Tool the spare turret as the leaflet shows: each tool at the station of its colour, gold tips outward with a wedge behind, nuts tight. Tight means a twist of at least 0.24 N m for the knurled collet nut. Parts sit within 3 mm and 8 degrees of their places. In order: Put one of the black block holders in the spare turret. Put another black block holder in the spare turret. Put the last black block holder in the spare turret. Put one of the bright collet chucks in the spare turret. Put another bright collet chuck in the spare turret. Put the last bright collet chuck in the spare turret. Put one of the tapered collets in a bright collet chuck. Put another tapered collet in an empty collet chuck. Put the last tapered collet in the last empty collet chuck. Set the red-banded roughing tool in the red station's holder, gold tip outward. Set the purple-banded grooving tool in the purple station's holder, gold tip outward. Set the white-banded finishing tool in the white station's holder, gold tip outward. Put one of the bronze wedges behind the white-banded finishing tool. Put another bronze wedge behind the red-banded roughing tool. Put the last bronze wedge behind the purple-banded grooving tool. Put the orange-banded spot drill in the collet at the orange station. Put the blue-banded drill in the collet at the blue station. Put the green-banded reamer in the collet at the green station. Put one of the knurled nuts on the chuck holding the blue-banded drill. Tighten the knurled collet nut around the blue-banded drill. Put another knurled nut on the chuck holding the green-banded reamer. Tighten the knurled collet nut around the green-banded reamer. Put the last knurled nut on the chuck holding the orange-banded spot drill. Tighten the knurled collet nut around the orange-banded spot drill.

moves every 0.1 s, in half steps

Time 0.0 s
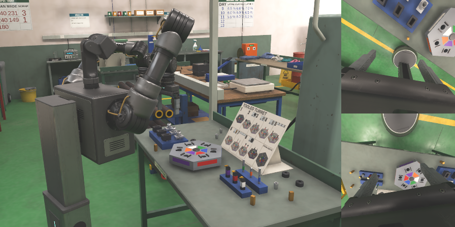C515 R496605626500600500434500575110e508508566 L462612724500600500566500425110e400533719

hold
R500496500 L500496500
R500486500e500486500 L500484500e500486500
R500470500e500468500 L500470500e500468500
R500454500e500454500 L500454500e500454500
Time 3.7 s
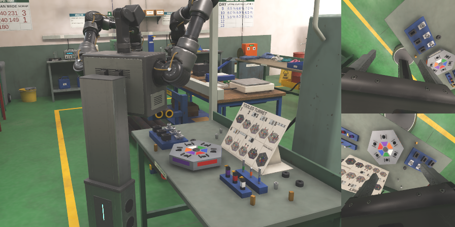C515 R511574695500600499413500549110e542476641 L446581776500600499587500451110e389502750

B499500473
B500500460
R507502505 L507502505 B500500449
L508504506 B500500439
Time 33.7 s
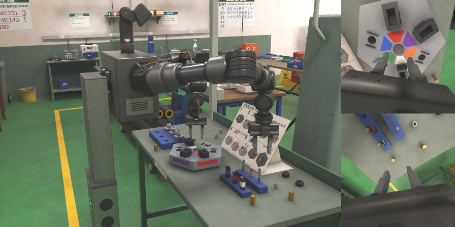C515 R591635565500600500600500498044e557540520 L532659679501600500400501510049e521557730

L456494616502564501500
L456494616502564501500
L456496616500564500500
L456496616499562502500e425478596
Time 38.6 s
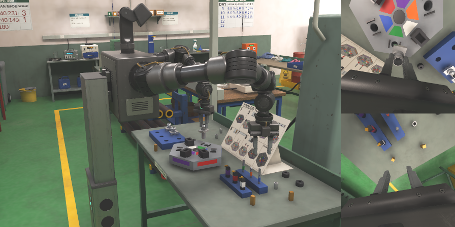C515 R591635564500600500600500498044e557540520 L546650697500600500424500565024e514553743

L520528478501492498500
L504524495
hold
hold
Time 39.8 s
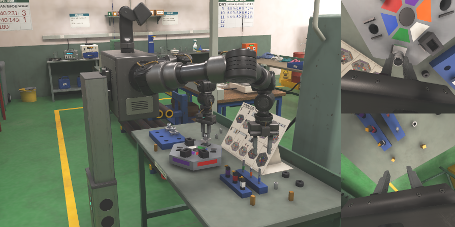C515 R591635565500600500600500498044e558540520 L548664695501600500423500564024e517563738

L500536500
L500528500
L500514500
hold
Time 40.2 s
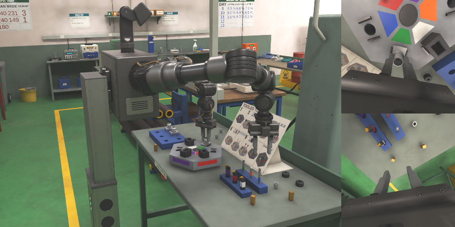C515 R591635565500600500600500498044e558540520 L548669695501600500423501564024e517567737

hold
L498500499500500500524
hold
hold
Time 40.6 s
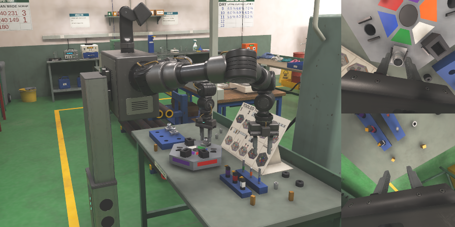C515 R591635565500600500600500498044e558540520 L548669695501600500423501564046e517567737

hold
L500496500
L500480500
L498458506
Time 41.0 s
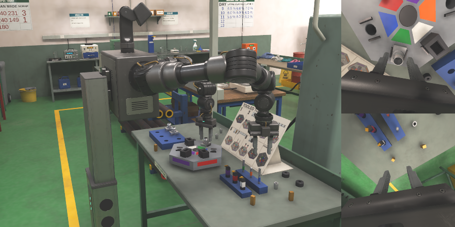C515 R591635565500600500600500498044e558540520 L548668695501600500423501564048e517567737

L486444522500504500500
L468442543499510502500e474448550
L451458568499516502500e458456571
L439476585499520502500e444466583
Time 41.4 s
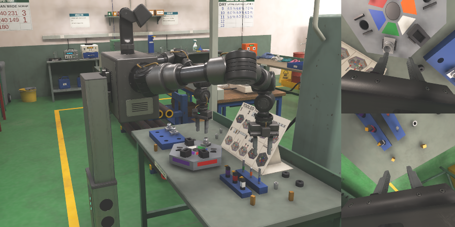C515 R591635564500600500600500498044e557541520 L541657704501600500428500569048e513558746

L435490594500522500500
L433498593500522500500
L434500591500522500500
L434498591499522502500
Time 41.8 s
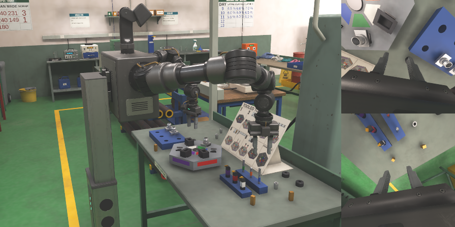C515 R591635565500600500600500498044e557540520 L528656722501600500439501579048e499555762

L433498593499522502500
L434498591502520501500e413486565
L432500595502520501500e412488556
L436500592502522501500e401504557
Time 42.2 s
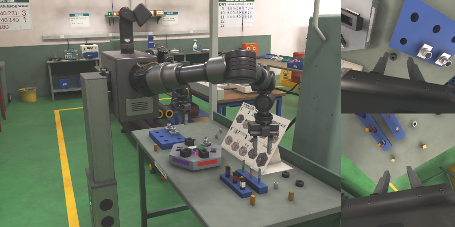C515 R591635565500600500600500498044e557540520 L516656740500600500451500587048e482553775

L437500590500522500500e394518552
L436504586500520500500e395514546
L446514575500518500500
L460526557502514501500
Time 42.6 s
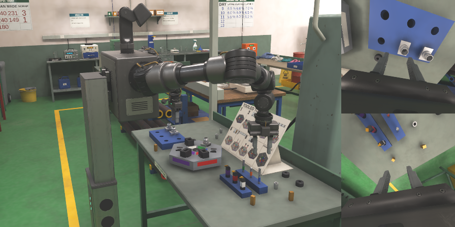C515 R591635565500600500600500498044e558540520 L505657755500600500462501592048e462556784

L479532532
L492528514
L499518502
L500508500500500500500
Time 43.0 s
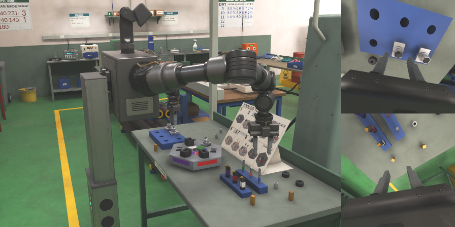C515 R591635565500600500600500498044e557540520 L502663759500600500465500594048e459559785

hold
hold
hold
L500512500
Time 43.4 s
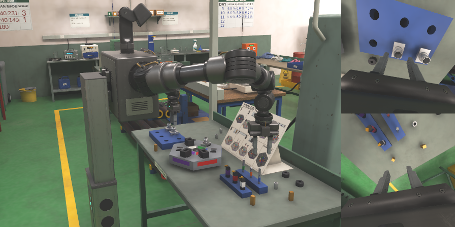C515 R591635565500600500600500498044e558540520 L502663759500600500465500594048e459559785

L502526501e498530499
L500536500e501536498
L499538502e503532497
L500534500498500499500e505518498
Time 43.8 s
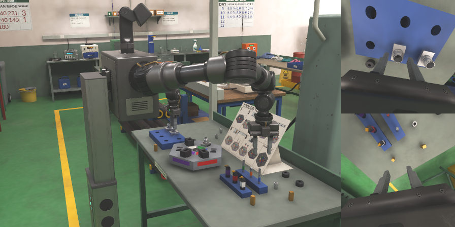C515 R591635565500600500600500498044e558540520 L502670759500600500465500594048e459564785

L500526500
hold
hold
L500500500
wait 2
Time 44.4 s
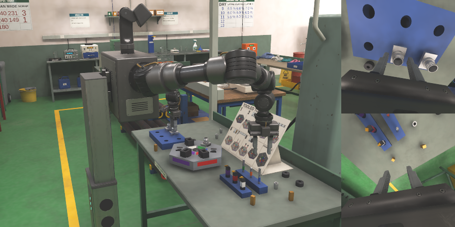C515 R591635565500600500600500498044e557540520 L502672759500600500465500594048e460566785

L500500500500500500460
L500500500500500500460
L501500498500500500460
L500500500500500500463
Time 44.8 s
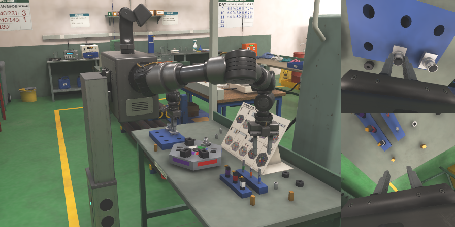C515 R591635565500600500600500498044e557540520 L502672759500600500465500594024e460566784

hold
hold
L500490500
L500472500
L501450498
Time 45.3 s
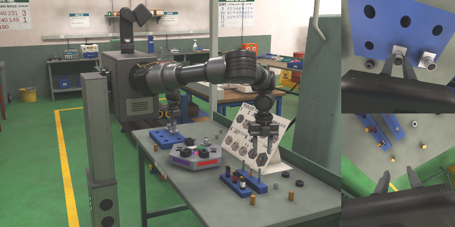C515 R591635565500600500600500498044e557540520 L502669759500600499465500594024e460565785

L499438497
L500430489500502500500
L502430475500504500500
L506436446500510500500
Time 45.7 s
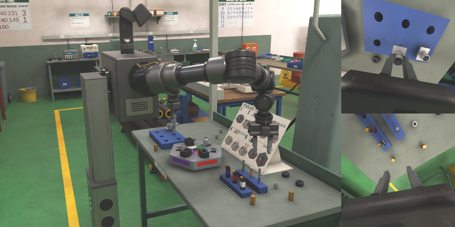C515 R591635565500600500600500498044e557540520 L503657756500600499467501594024e457559785

L508454416502516501500e553474484
L511470394502520501500e579480473
L512482383500522500500e592488464
L511488380500522500500e601496454
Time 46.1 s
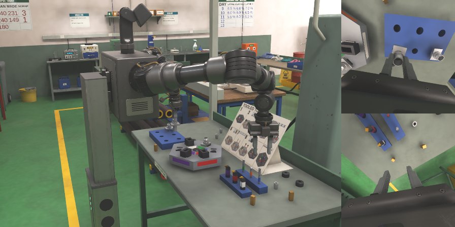C515 R591635565500600500600500498044e557540520 L505652736500600500479500598024e471555781

L509488384500522500500e605494445
L509488384499522502500
L507490383499524502500
L510490382500524500500
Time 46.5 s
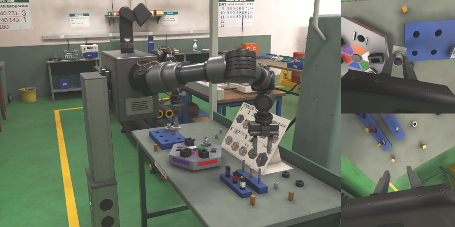C515 R591635565500600500600500498044e558540520 L506650714500600501495499600024e492555768

L512488383500522500500
L510488382500522500500e598492390
L509490384500522500500e591472381
L507498394498520499500e575476382
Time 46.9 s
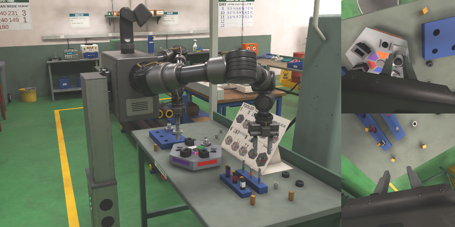C515 R591635565500600500600500498044e557540520 L508648691500600501510499600024e511554747

L507512414500516500500e557496405
L504524441500512500500e535520439
L501528472e517530466
L501522494e505524489
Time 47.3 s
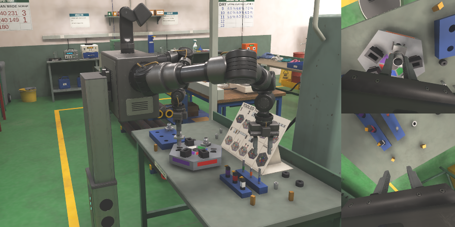C515 R591635564500600500600500498044e558540520 L509652681500600501517499599024e520555733

Le501510498
hold
hold
hold
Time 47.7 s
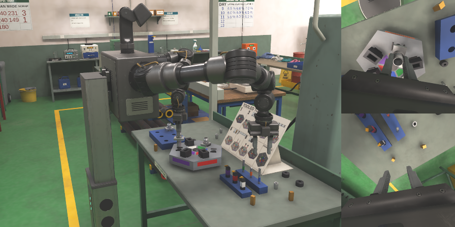C515 R591635565500600500600500498044e558540520 L509654681500600501516499599024e520557733

L498510499
L498526499498500499500
L498538499
L498540499
